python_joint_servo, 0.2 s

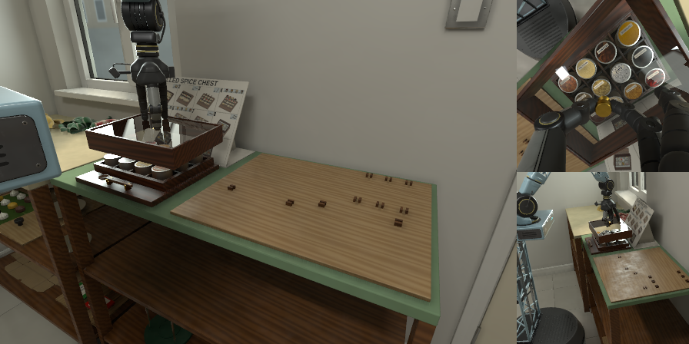R joints -27 34 8 116 -8 31 -21, 543 329 174, -1 1 -100, 48 88 0, 17, tips 0 -22 175, 30 96 176, 0 18 177, -30 96 175. Torso joints 578. Base. Camera 94 -456 381, 69 60 -40, 66 -76 0
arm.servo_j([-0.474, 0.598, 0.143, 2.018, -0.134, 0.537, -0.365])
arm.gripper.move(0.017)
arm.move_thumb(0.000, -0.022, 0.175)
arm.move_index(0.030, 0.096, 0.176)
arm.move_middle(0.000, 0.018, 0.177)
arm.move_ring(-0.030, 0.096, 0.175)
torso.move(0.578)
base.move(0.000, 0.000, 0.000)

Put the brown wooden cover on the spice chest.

arm.servo_j([-0.530, 0.645, 0.122, 1.998, -0.120, 0.501, -0.277])
arm.gripper.move(0.002)
arm.move_thumb(0.000, 0.007, 0.161)
arm.move_index(0.030, 0.095, 0.176)
arm.move_middle(0.000, -0.024, 0.151)
arm.move_ring(-0.030, 0.095, 0.176)
